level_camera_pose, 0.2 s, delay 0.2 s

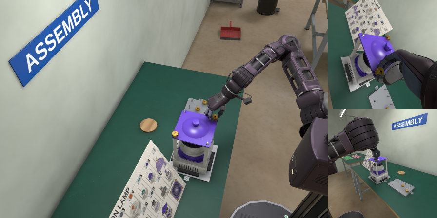R 182 869 730, 1 100 0, -96 1 -27, 18, tips 11 23 104, 20 54 105, 5 53 105, -8 33 50, -18 33 45. Base. Camera 1124, -3 74 67, 100 3 0
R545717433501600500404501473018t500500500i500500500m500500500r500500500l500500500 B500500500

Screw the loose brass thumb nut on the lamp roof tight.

R545717433501600499417501556003t504514496i499493498m500494498r500501499l500500499
